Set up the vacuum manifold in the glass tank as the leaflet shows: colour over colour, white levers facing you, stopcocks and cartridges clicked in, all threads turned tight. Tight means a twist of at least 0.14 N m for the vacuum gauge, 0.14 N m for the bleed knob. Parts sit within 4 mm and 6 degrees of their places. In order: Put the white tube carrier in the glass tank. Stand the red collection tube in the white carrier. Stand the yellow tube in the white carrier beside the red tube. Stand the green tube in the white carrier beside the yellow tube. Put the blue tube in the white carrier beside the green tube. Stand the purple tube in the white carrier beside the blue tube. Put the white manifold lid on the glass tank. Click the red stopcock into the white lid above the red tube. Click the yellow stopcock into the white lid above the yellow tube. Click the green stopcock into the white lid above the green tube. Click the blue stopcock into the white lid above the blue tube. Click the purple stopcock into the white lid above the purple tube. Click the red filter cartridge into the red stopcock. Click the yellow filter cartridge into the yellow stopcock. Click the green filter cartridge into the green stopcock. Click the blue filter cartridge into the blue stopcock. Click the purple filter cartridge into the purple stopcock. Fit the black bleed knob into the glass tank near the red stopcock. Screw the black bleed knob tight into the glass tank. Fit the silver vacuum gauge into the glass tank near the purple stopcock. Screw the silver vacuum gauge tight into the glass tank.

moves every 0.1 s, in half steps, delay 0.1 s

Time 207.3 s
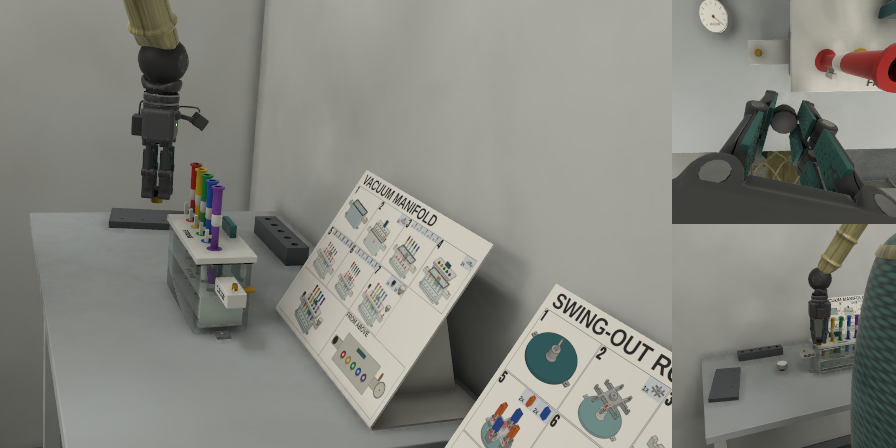C516 R427597614500600499517499401027e397442547

R566544575501420501500
R550542551503440500500
R532528531503462497500
R513512513503482497500e521522501
R503504503e510510496
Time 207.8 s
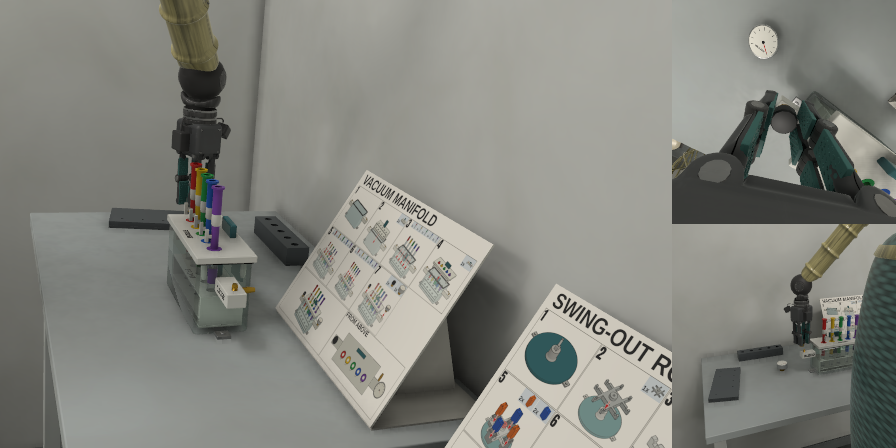C516 R440605629500600500567500426027e417460549

R500502500500500500500
hold
hold
R494502494
R491504489
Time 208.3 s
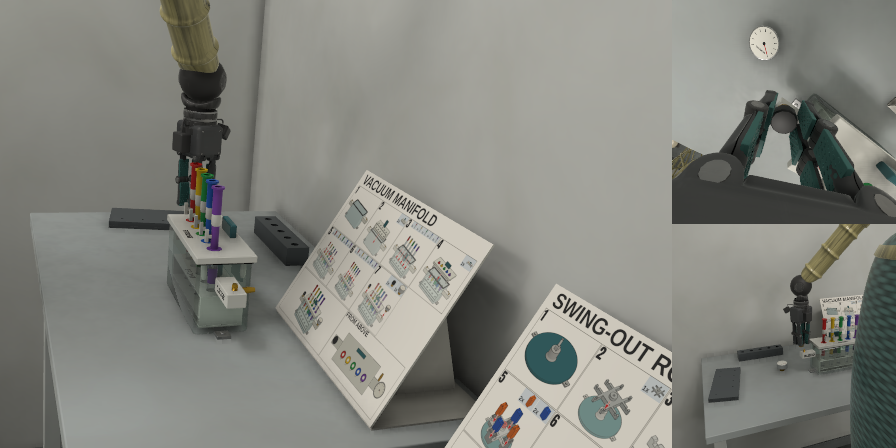C516 R440605629500600500568500426027e418461548

R490506485
R490506485
R493508490
R497508497
R499510501
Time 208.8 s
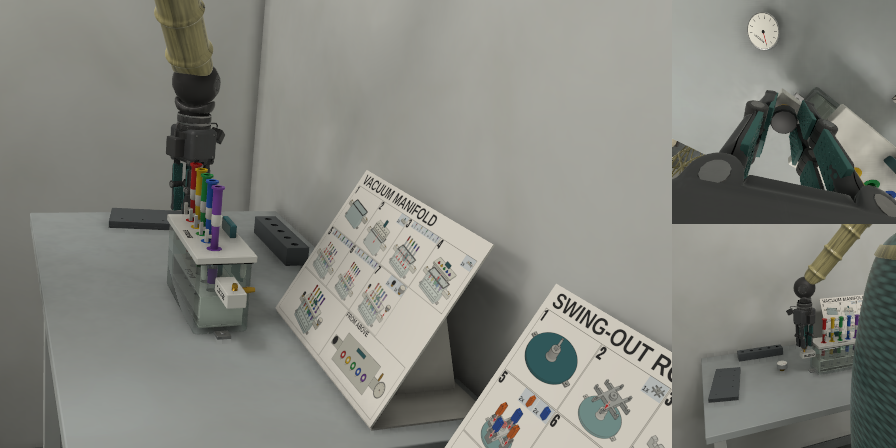C516 R438607626500600500568500426027e418460548

R499510501
R500508500
R500508500
hold
hold
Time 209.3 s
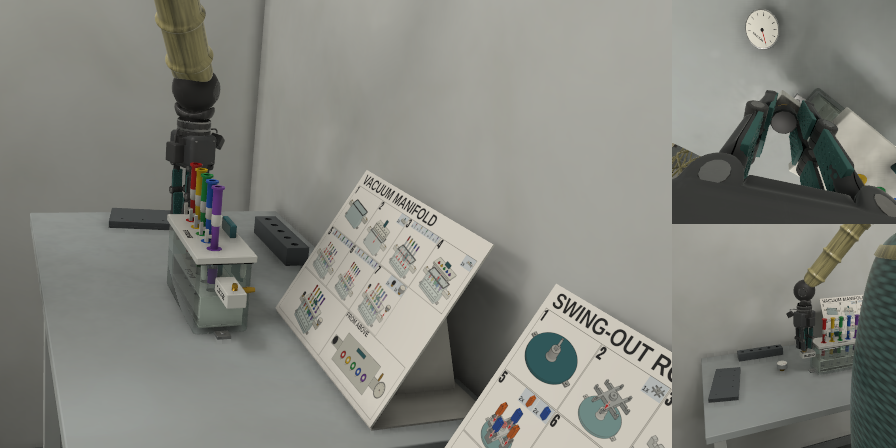C516 R438610626500600500568500426027e418461549

hold
R499500501500542500500
R499500501500584500500e461474543
R499500501500600500500
R499500501499600499500
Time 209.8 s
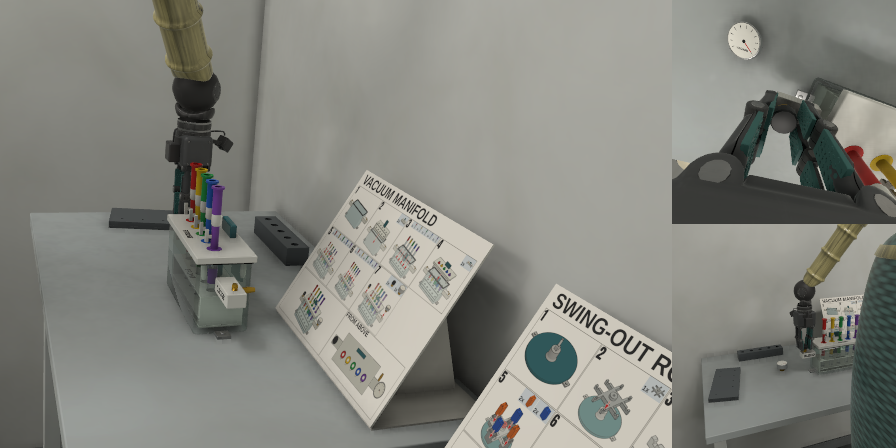C516 R438610626500600500533500406027e414459554

R499500501499600499500e449476559
R499500501499600499500
R499498501499598499500
R499498501499598499500
R500498503499600499500e449492556
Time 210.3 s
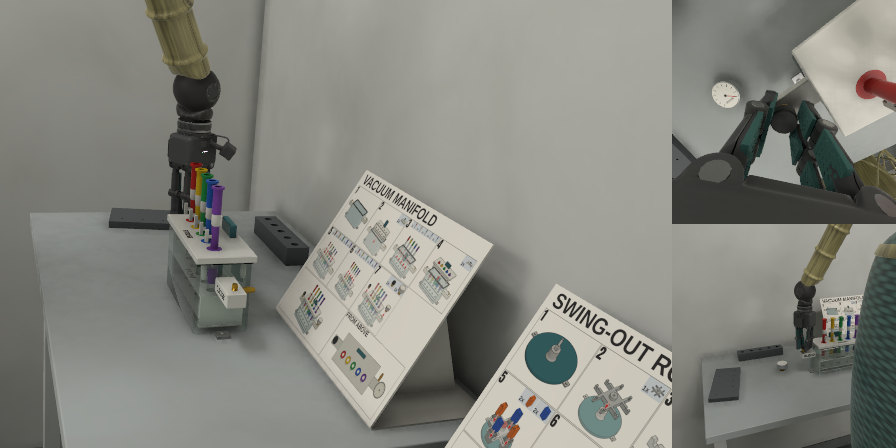C516 R438610626500600501443500418027e401453569

R500498503499600499500
R500498503499600499500
R500498503499592499510
R500498503499558499507
R501500501499514501500
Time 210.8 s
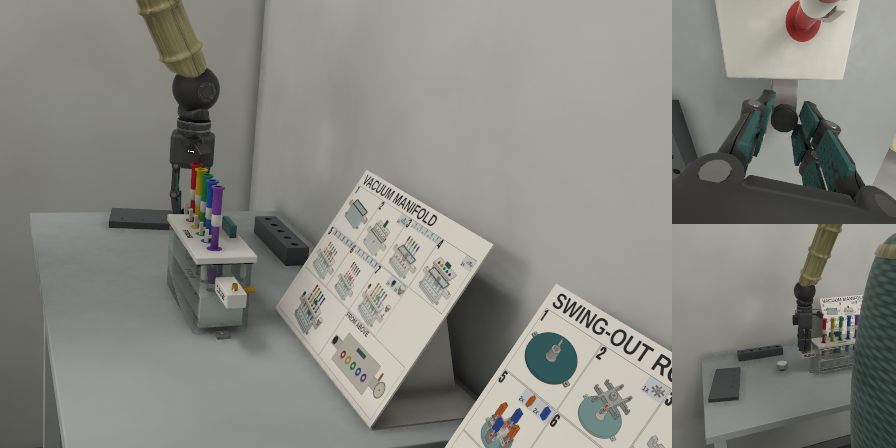C516 R438610626500600501400500493037e387452583

R501500499499458501500e525500474
R500500497500412500500
R500500497500392500500
R499500499500390500500e556506440
R499500501501390501500
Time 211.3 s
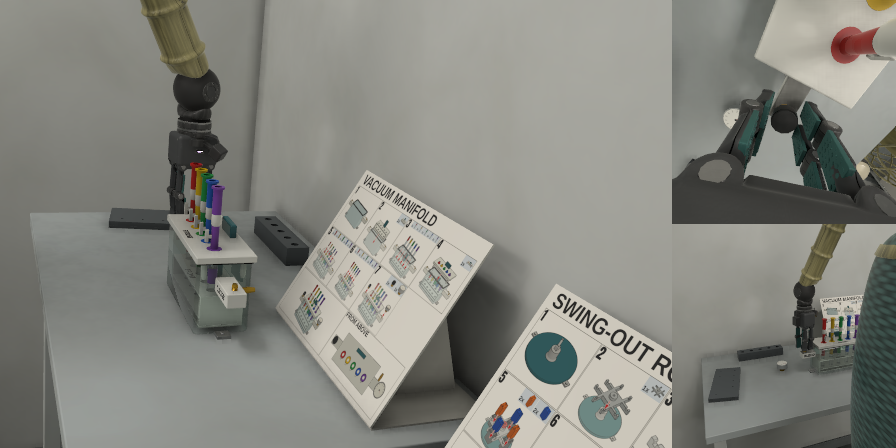C516 R438610626500600500423500437034e393452577

R500500500501392501500
R501500499500392500500
R500500500500390500500e557522438
R499500501500392500500
R500500500501394501500
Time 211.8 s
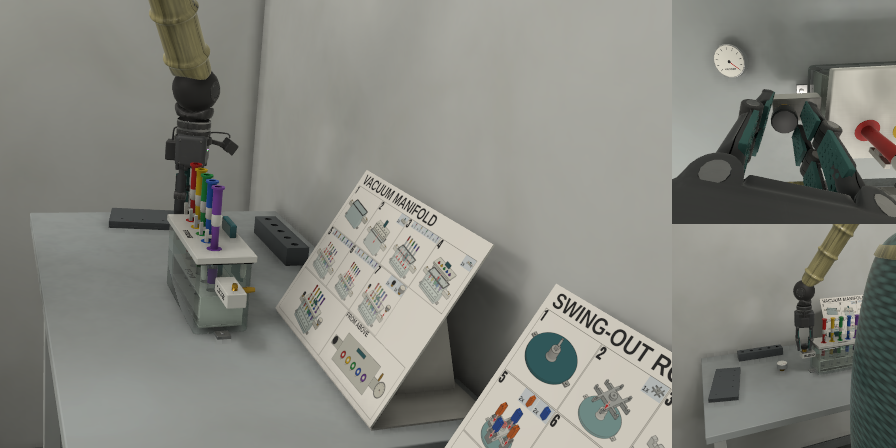C516 R438610626500600500516500401034e409456560

R500500500501392501500e558536437
R500500500500398500486
R500500500500440500500
R499500501500488500500
R500500500500544500500e483488520
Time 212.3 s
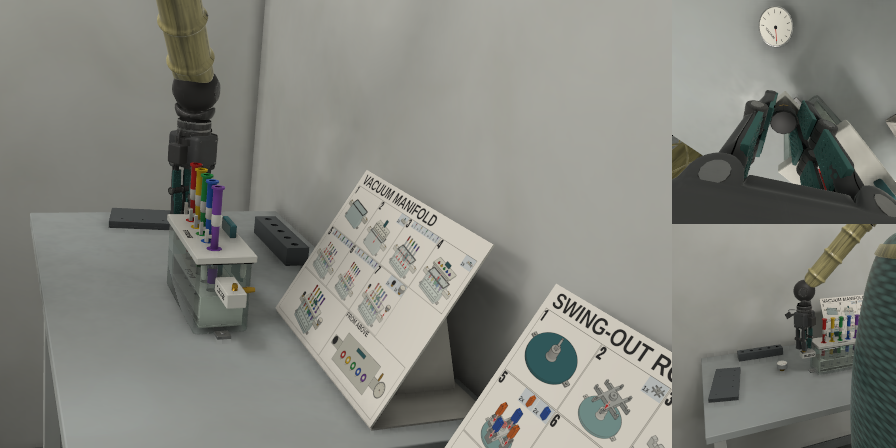C516 R438610626500600500581500441027e421464547

R500500500500588500500
R499500499499608499491e449466559
R497500500499612499500
R497500500499608499500
R499500501497610500500
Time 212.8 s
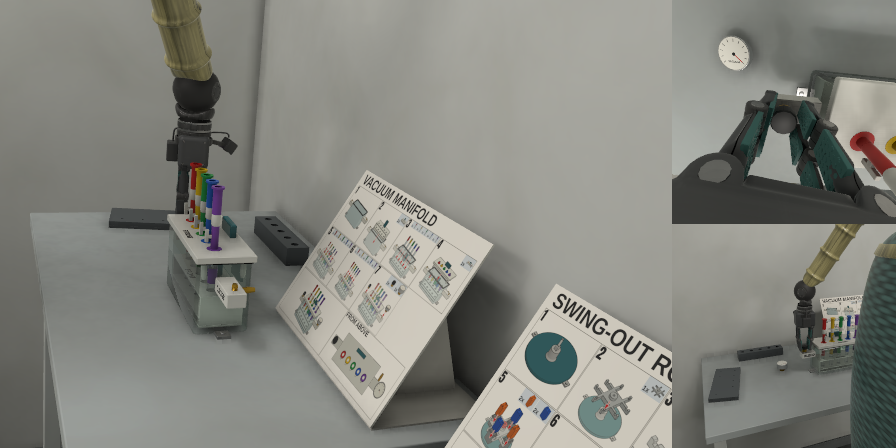C516 R438610626500600501510501400027e412457557

R499500501497610500500e443482562
R499500501499610499500
R499500501499608499500
R499500501499610499500e443492565
R499500501499608499500
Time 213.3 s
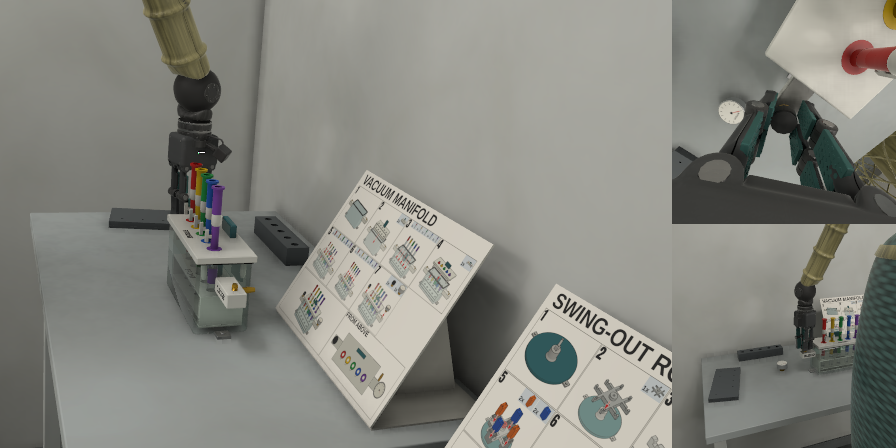C516 R438610626499600501419500441027e397452573

R500500503499600499500
R500500503499562499500
hold
R500500503500502500500
hold
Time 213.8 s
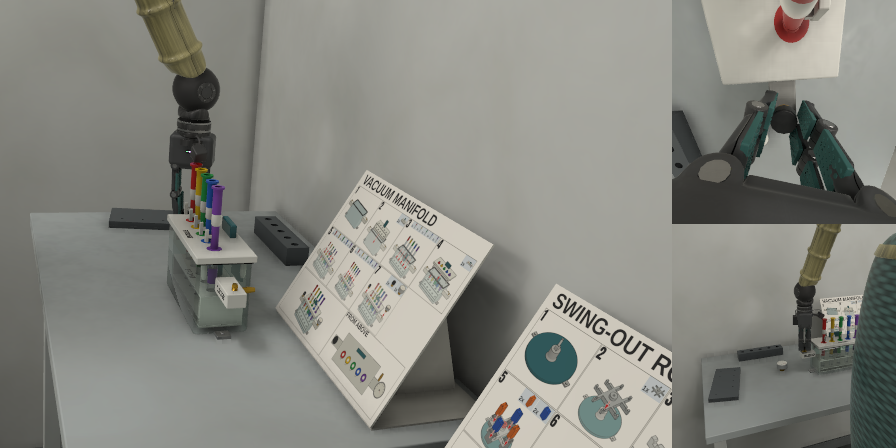C516 R438610626500600500400500496027e386452585

R500500503500498500510
R500500503500498500507
R500500503500492500500
R500500500500454500500e526498470
R499500499500412500500
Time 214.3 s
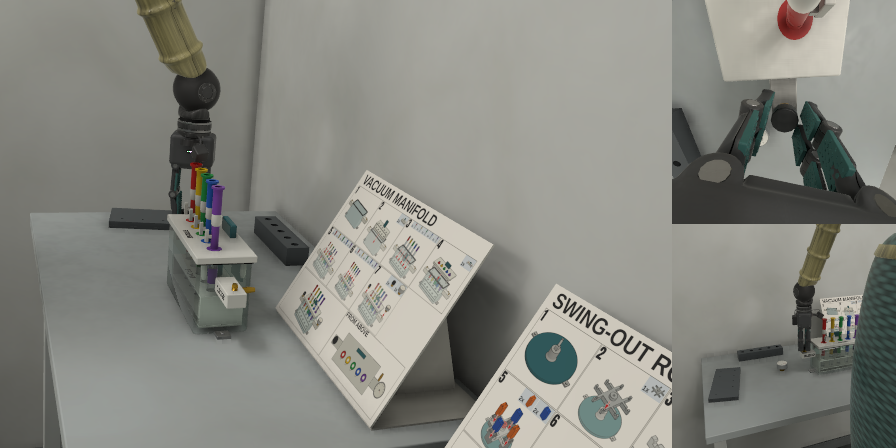C516 R438610626500600500400500490034e386452585

R500500497501394501500
R501500499501390501500e557506438
R500498500500390500500
R499498501500392500500e556512440
R499500501500392500500
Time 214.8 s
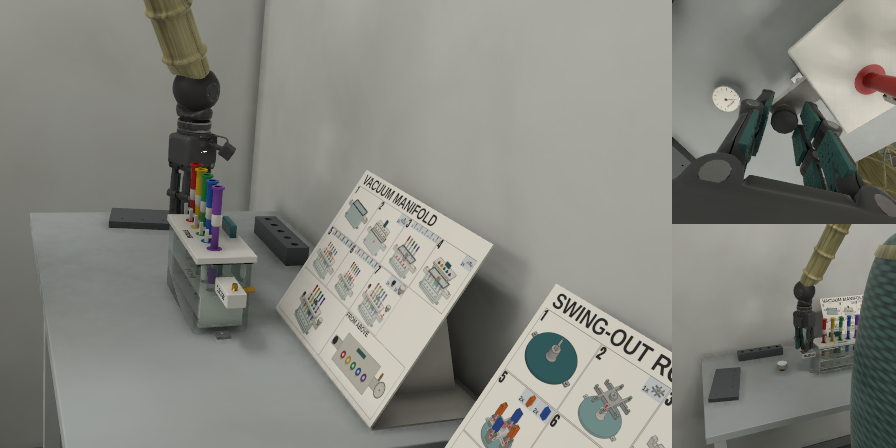C516 R438610626500600500455500411034e399453570

R501502499501392501500
R501500499500392503500e560528435
R500500500500390500500e560534435
R499500501500392500500
R499500501501398501486
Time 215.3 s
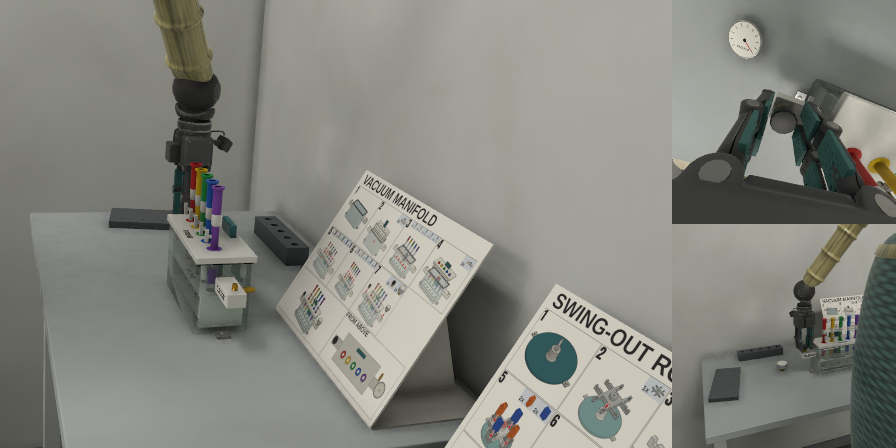C516 R438610626500600500554500416034e415459553

R500500500501438501500
R500500500500488500500
R500500500499544499500e481486523
R500500500499588499500
R500500500499608499491
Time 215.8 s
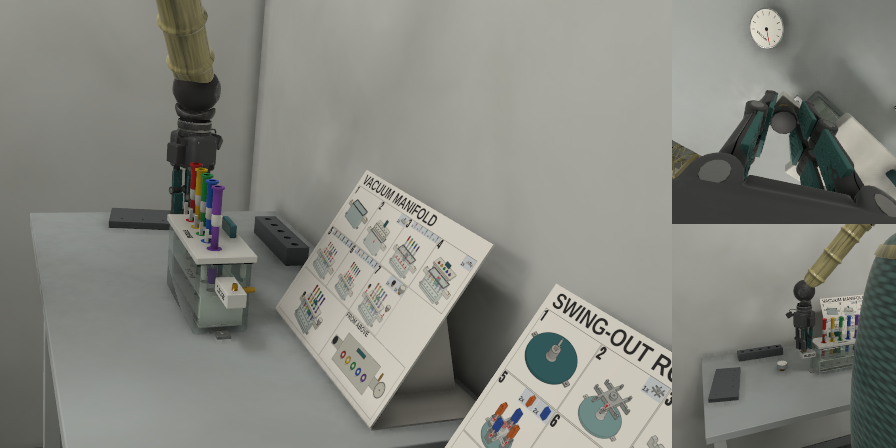C516 R438610626500600500566500425027e420463548

R497500500499612499500e443466565
R497500500499610499500
R497500500499608499500
R499500501499608499500
R499500501499608499500e445486563
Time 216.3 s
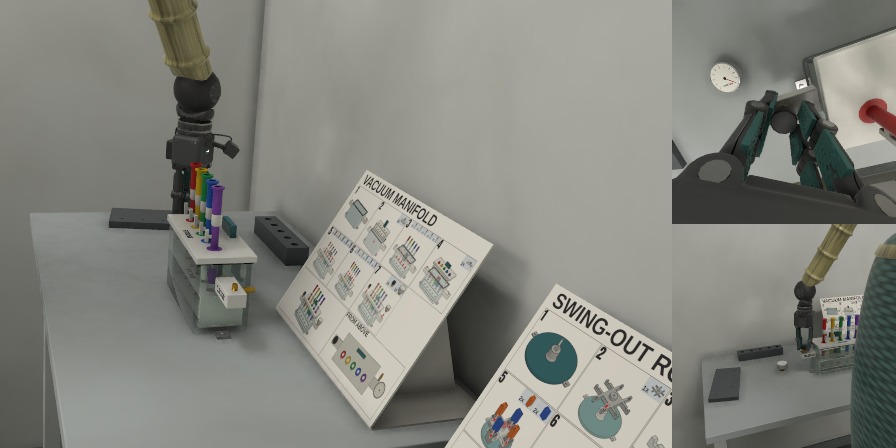C516 R438610626499600501469501405027e406455563

R499500501497608500500
R499500501497608500500
R499500501497610500500e443496562
R500500503499600499500
R500500503499562499500
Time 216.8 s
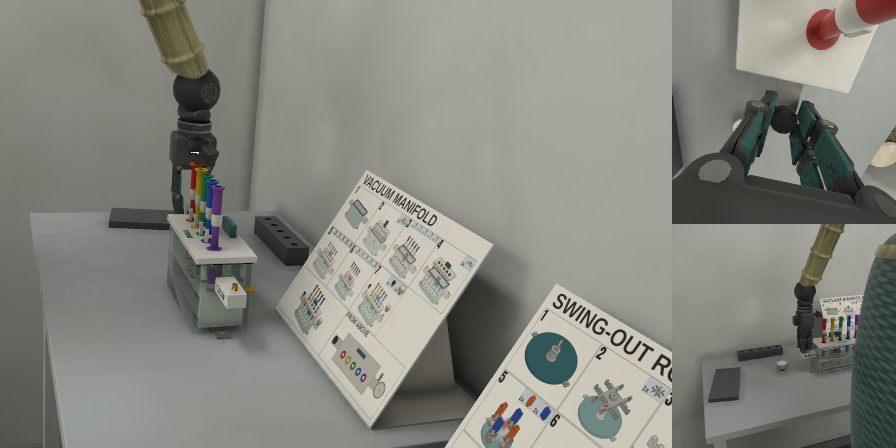C516 R438610626500600501402500478027e391452579

hold
R500500503500502500500
hold
R500500500500500500500
hold
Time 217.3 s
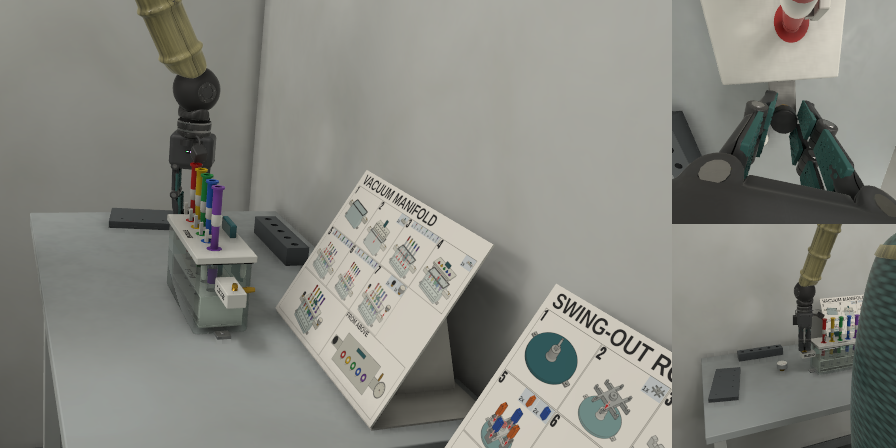C516 R438610626500600500400500497027e386452584

hold
hold
R500500503500498500510
R500500503500492500507
R500500503500454500500
R500500500500414500500
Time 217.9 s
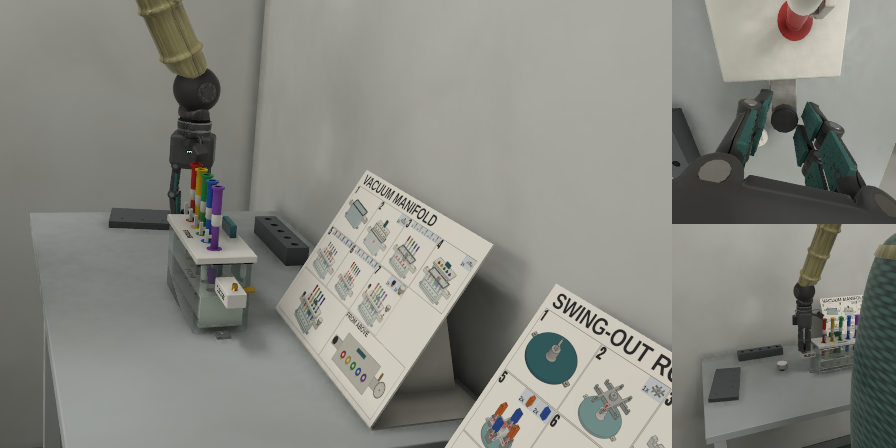C516 R438610626500600500401500490035e387452584

R500500497501394501500e554502441
R499500499501390501500
R500500500500392500500e556510440
R499500501500392500500
R500500500501392501500
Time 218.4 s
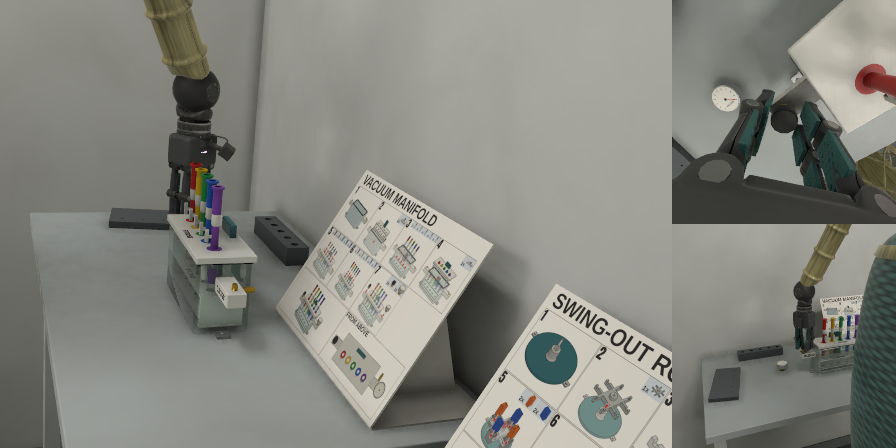C516 R438610626500600500455500411034e400453570

R500500500501390501500
R500500500500390500500e558526437
R499500501500390500500
R500500500501392501500
R500500500501400501486
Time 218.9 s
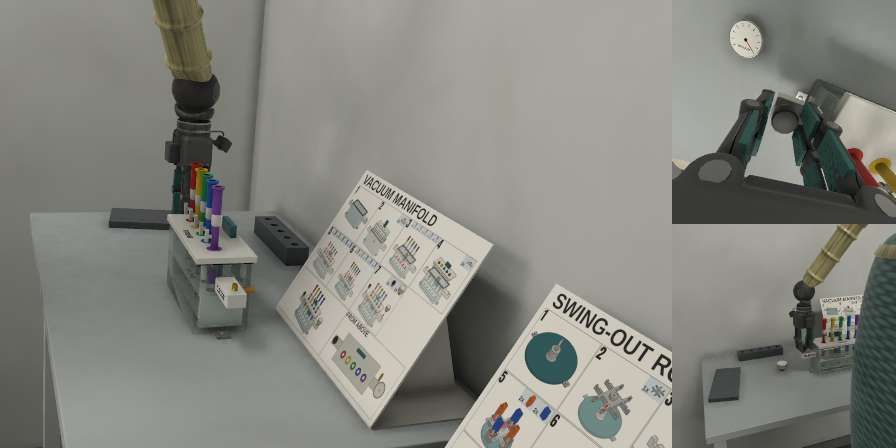C516 R438610626500600500554500416034e415460553

R500500500500438500500e529524467
R500500500500488500500
R499500501500546500500
R499500501499588499500e458468549
R499500501499606499500
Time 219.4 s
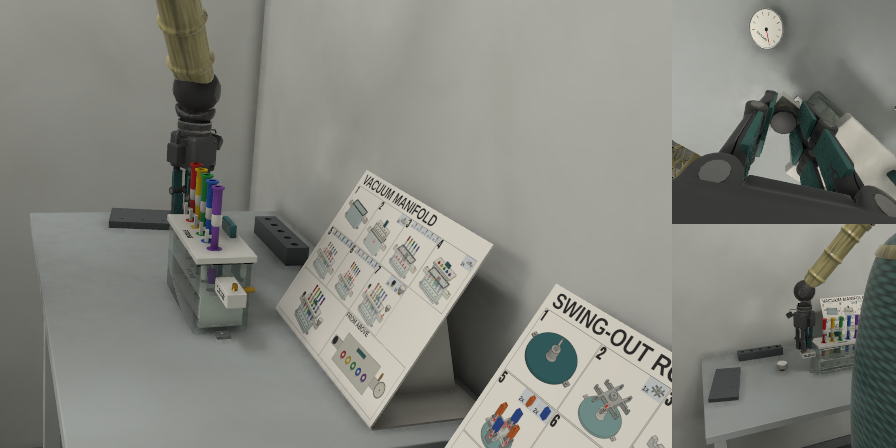C516 R438610626500600500565500424027e420463548

R497500500499610499490
R497500500499610499500
R499500501499610499500e443476562
R499500501499610499500
R499500501497610500500
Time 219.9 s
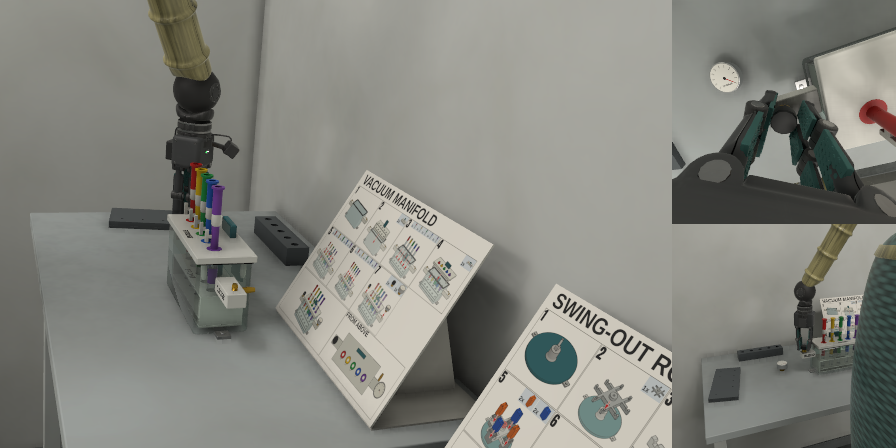C516 R438610626500600501469501405027e406455563

R499500501497608500500
R499500501499608499500e445492563
R499500501499610499500
R500500503497602500500e449500556
R500500503499562499500
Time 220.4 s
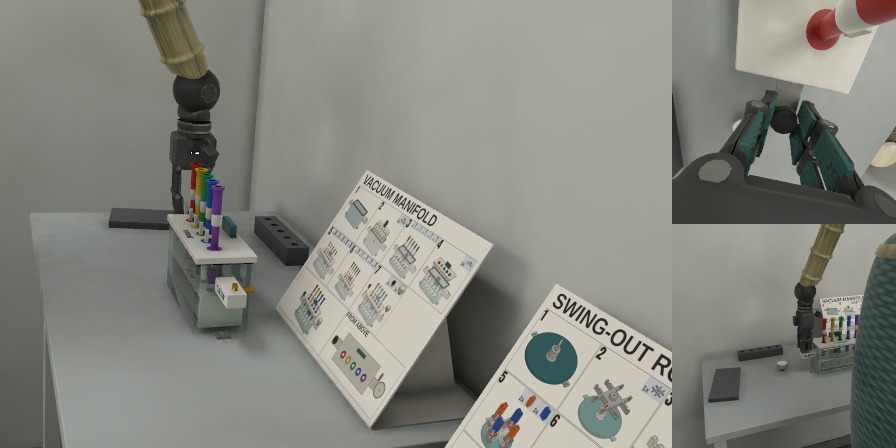C516 R438610626500600501403500478027e391452580

hold
R500500503500502500500
hold
hold
R500500503500500500510
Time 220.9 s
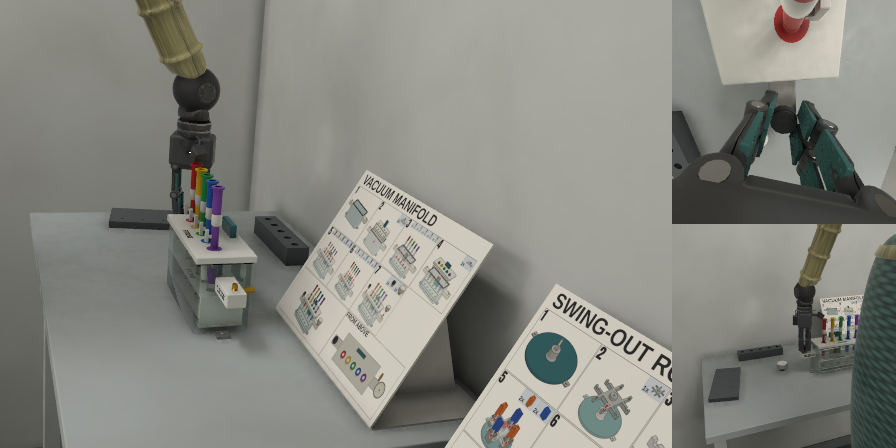C516 R438610626500600500400500496027e387452584

R500500503500492500507
R500500503500454500500
R500500500501412501500
R501500499501394501500e557502438
R501500499501390501500
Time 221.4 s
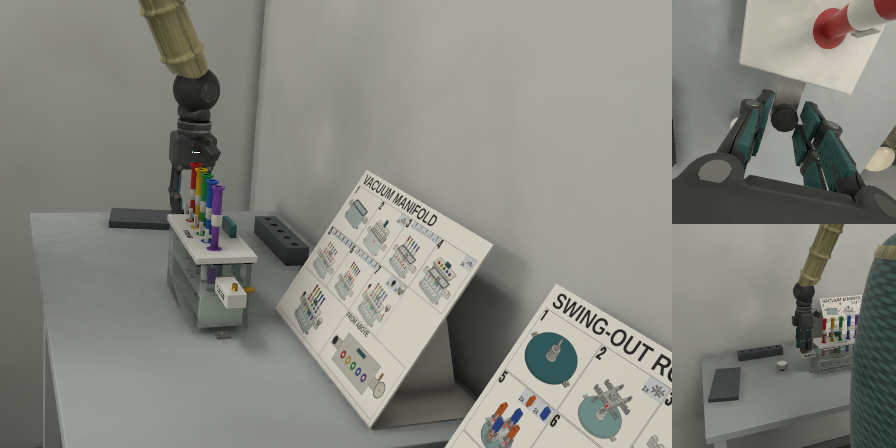C516 R438610626500600500411500454034e391452580

R500500500500390500500
R499500501500392500500e554512441
R497500500501390501500
R501500499501392501500
R501500499500392500500e554526438
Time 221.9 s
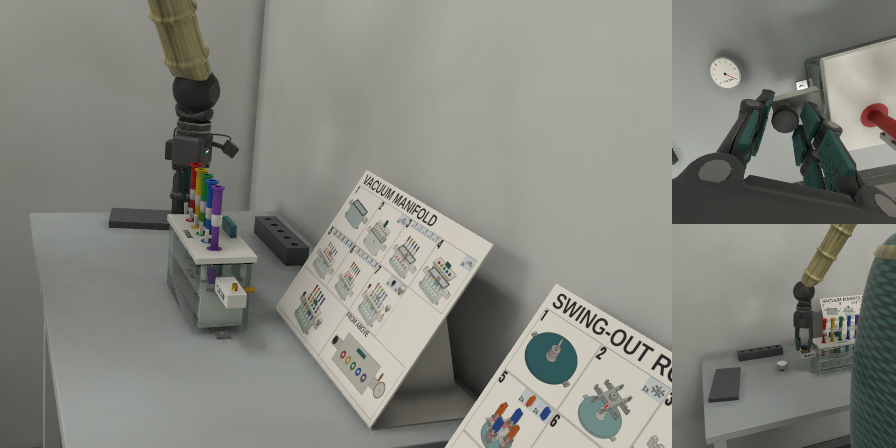C516 R438610626500600500495500400034e407455563

R499500501500390500500
R499500501501392501500
R500500500501400501486e551536444
R500500500500438500500
R499500501500488500500
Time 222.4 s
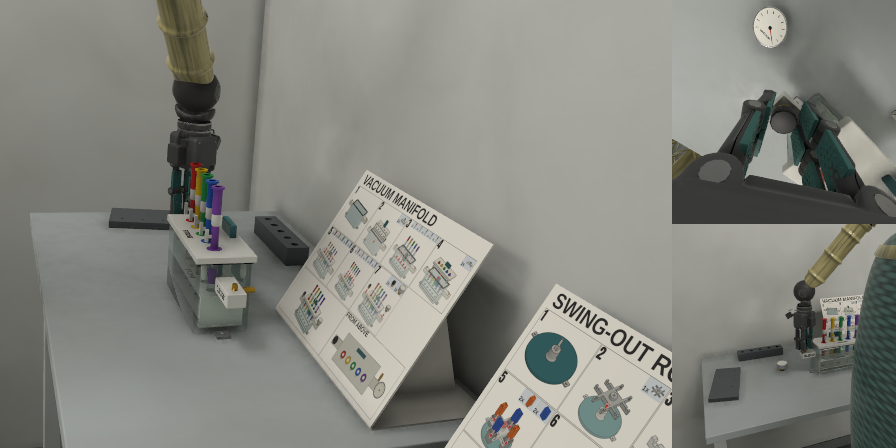C516 R438610626500600500579500439028e421464547

R499500501500546500500
R499500501500588500500e458470546
R499500501499606499491
R499500501499610499500e447468560
R499500501499608499500
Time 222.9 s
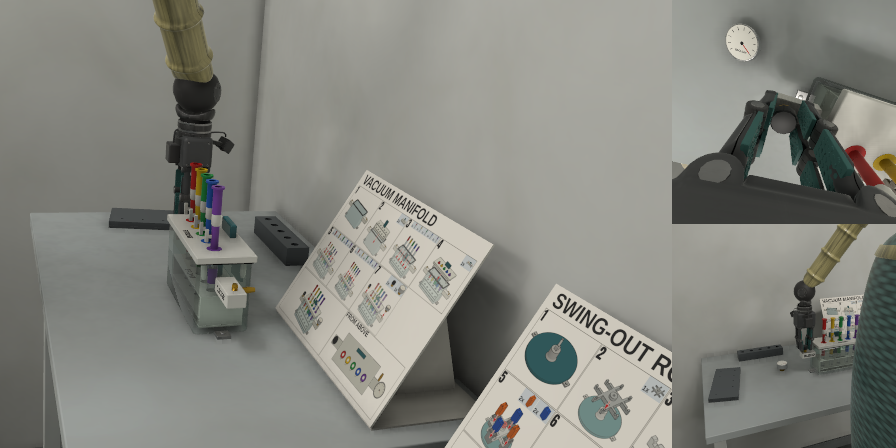C516 R438610626500600500529500404027e415459554

R499500501499608499500
R499500501499608499500
R499500501499608499500e442484563
R499500501497608500500
R499500501497608500500
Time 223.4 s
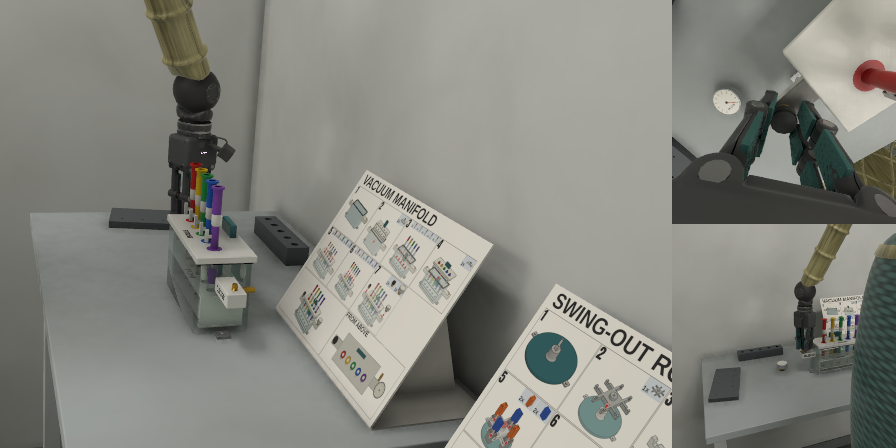C516 R438610626500600501433500426027e400453570

R499500501499608499500e444496560
R500500503499600499500
R500500503499562499500
R500500503499522499500
hold
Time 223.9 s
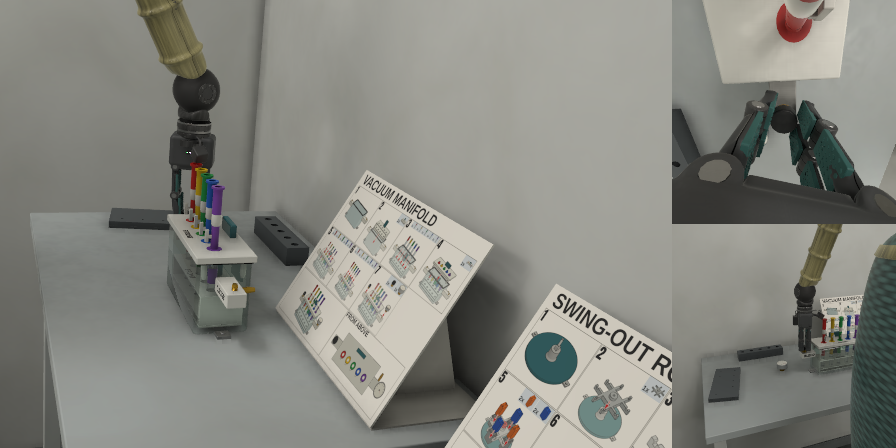C516 R438611626500600500400500494027e387452584

hold
R500500500500500500500
hold
hold
hold
R500500503500498500510
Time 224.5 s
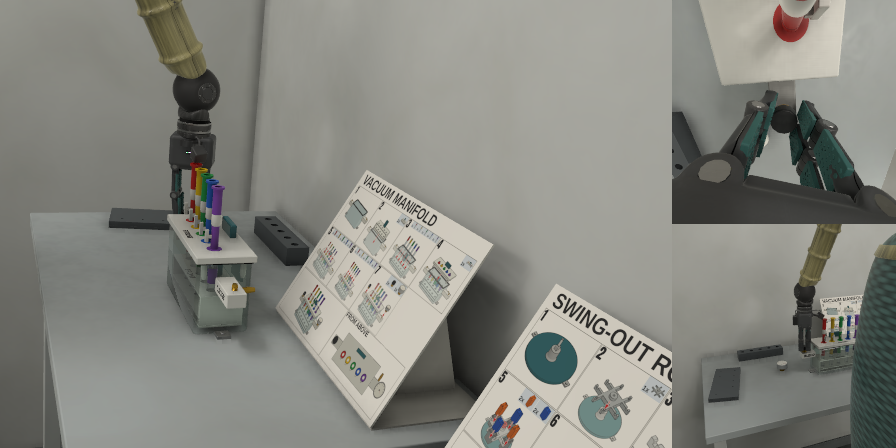C516 R438611626500600500400500497027e387452584

R500500503500492500507
R499500501500454500500
R500500500500412500500
R501500499500394500500e554502441
R501500499501390501500
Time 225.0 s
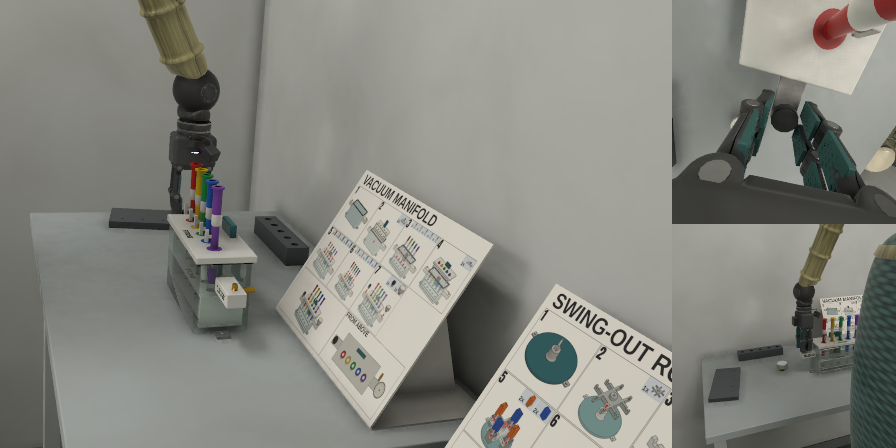C516 R438611626500600500411500454034e391452580

R500500500501392501500
R499500501500390500500
R497500500500392500500e554518441
R500500500501392501500
R501500499501392501500
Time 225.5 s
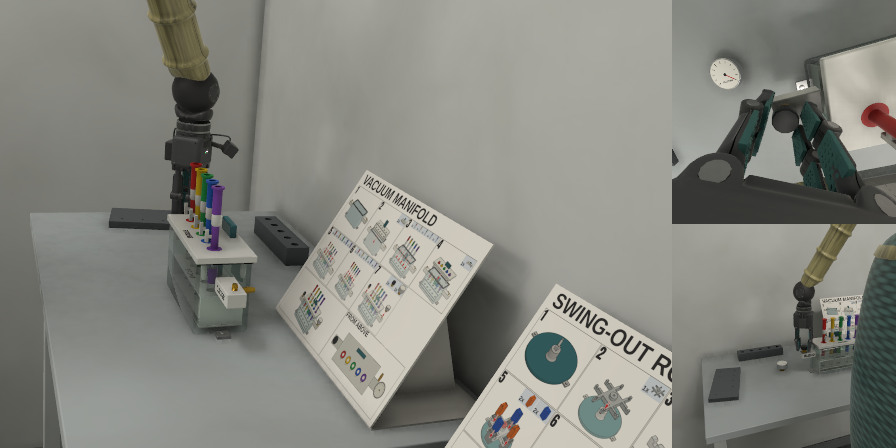C516 R438611626500600500495500400034e406455564

R500500500500392500500e556530440
R499500501500390500500
R499500501500398500486
R500500500500440500500
R499500499500488500500
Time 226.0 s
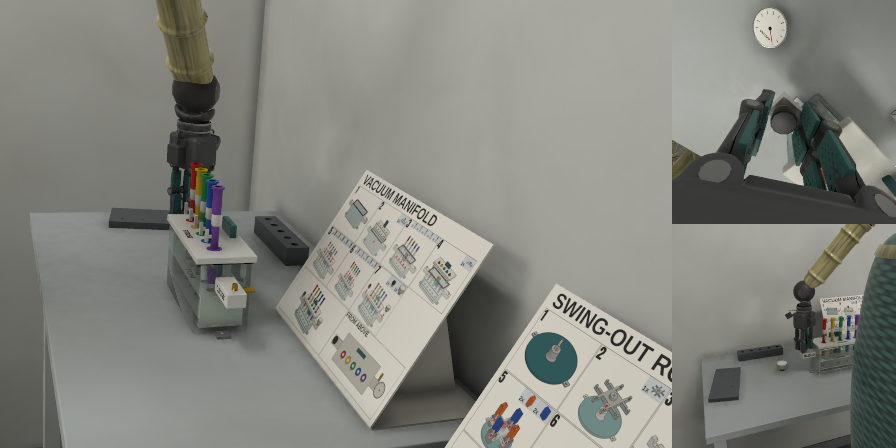C516 R438611626500600500579500439029e421463547

R499500499500544500500e483488517
R499500499500588500500
R497500500499606501500
R497500500497610500490e447468560
R497500500499612499500
